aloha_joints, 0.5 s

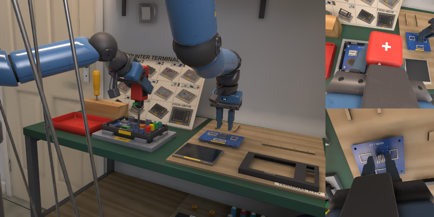R joints -2 29 58 0 -74 1, 649 -195 63, 21 1 -98, 3 -100 0, 27. L joints -36 -12 116 -30 -58 36, 486 42 187, 81 -6 -58, -7 -100 0, 46. Torso joints 823. Base. Camera -306 -431 357, 87 43 -25, 46 -89 4
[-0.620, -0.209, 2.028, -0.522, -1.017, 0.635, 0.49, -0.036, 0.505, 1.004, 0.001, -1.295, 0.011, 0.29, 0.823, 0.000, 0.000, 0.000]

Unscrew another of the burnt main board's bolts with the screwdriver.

[-0.612, -0.205, 1.991, -0.524, -0.990, 0.643, 0.39, -0.035, 0.519, 0.974, 0.001, -1.283, 0.010, 0.29, 0.823, 0.000, 0.000, 0.000]
